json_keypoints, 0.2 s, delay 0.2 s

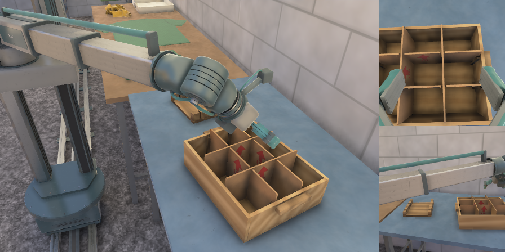R 851 656 1078, -12 68 -73, 98 18 0, 96. Camera 1331 333 1484, -78 24 -57, 30 95 0
{"arm": {"points": [865.6, 574.9, 1165.2, 794.3, 645.7, 1077.8, 908.0, 666.3, 1078.2]}}

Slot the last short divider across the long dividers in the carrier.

{"arm": {"points": [867.1, 571.6, 1170.8, 795.6, 642.5, 1083.6, 909.3, 663.3, 1083.8]}}
